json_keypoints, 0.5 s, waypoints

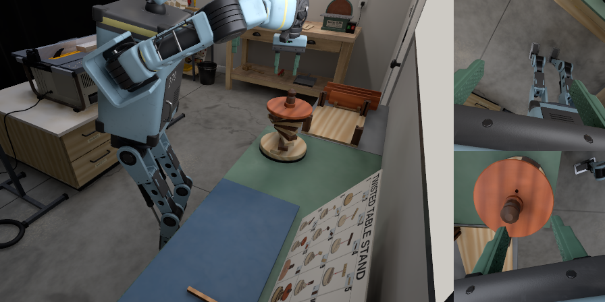R 512 -21 343, 0 0 -100, -100 8 0, 55. L 305 237 351, 1 0 -100, 0 -100 0, 110. Base. Camera 422 -1058 687, -9 82 -57, 99 13 3
{"right": {"points": [512.0, -21.1, 462.8, 549.8, -24.2, 342.9, 474.9, -18.3, 342.7]}, "left": {"points": [303.8, 237.3, 470.9, 304.6, 172.5, 350.8, 304.5, 302.5, 351.0]}, "base": [0.0, 0.0, 0.000]}

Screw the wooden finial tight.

{"right": {"points": [508.2, -20.9, 468.5, 545.6, -23.9, 348.5, 470.7, -18.0, 348.5]}, "left": {"points": [304.1, 237.0, 471.2, 304.9, 172.3, 351.1, 304.9, 302.3, 351.3]}, "base": [-0.1, -0.1, 0.000]}
